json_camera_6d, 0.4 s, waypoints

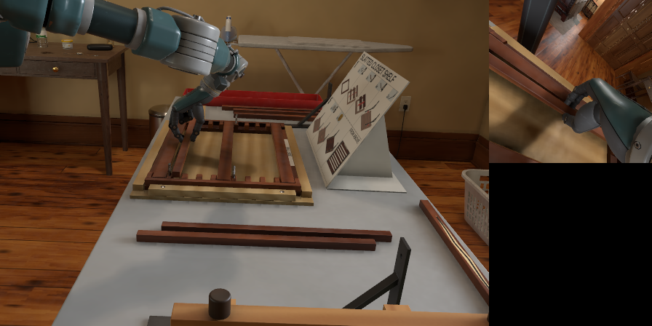R -152 -70 1236, -5 92 40, -100 -4 -3, 12, tips 15 34 124, 23 61 125, 7 61 125, -10 43 56, -22 42 51. Base. Camera 464, 5 -93 -38
{"arm": {"position": [-0.152, -0.070, 1.236], "rotation": [0.016, 0.401, -0.916, -0.999, -0.039, -0.035], "gripper": 0.012, "thumb": [0.015, 0.034, 0.124], "index": [0.023, 0.061, 0.125], "middle": [0.007, 0.061, 0.125], "ring": [-0.010, 0.043, 0.056], "little": [-0.022, 0.042, 0.051]}, "base": [0.000, 0.000, 0.000]}

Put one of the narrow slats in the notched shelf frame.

{"arm": {"position": [-0.152, -0.059, 1.236], "rotation": [0.022, 0.386, -0.922, -0.998, -0.039, -0.040], "gripper": 0.000, "thumb": [0.015, 0.036, 0.123], "index": [0.023, 0.060, 0.124], "middle": [0.007, 0.060, 0.124], "ring": [-0.010, 0.043, 0.056], "little": [-0.021, 0.041, 0.051]}, "base": [0.000, 0.000, 0.000]}
